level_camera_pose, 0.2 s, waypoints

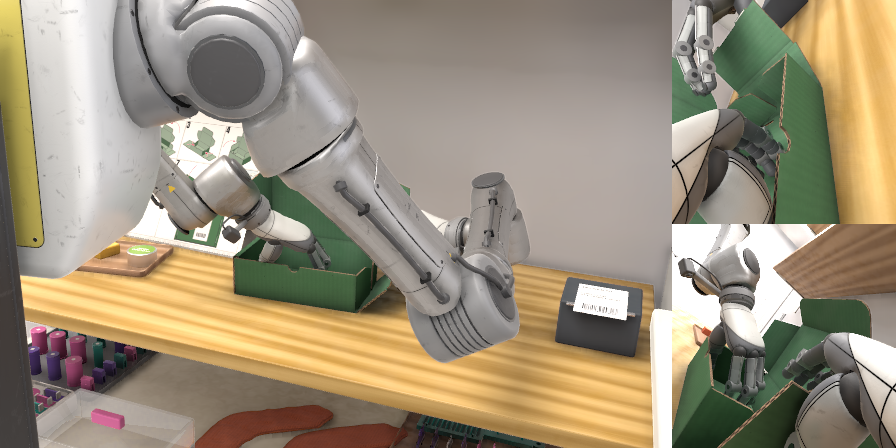R 89 458 1201, -52 75 40, -60 -66 45, 104, tips 9 -10 133, 25 112 135, 7 113 135, -11 114 132. L -62 521 1226, 1 97 26, -99 5 -15, 68, tips 12 -8 134, 24 -92 136, 7 -92 135, -11 -93 132. Base. Camera 540, 1 31 95, 100 -3 0
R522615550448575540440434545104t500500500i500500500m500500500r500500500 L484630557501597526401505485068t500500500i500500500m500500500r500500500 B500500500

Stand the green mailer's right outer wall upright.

R522614551447575540440434545104t500501500 L484635556498597526401502485053t501492500i504501500
